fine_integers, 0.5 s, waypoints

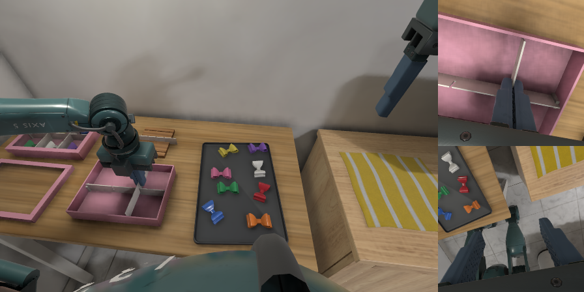R 375 -182 330, 0 0 -100, 0 -100 0, 68. L 368 279 43, 0 0 -100, 12 -99 0, 1. Base. Head 12 46. Camera 108 17 491, 68 15 -72, 21 -98 0
37469,-18224,33016,-31410,2,-6,6778,36786,27878,4282,31358,1880,-10,77,0,0,0,2163,8057

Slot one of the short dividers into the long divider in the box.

37461,-18211,33020,-31414,1,-2,6778,36781,27912,2778,31351,1882,-38,0,3,-3,-1,2163,8057
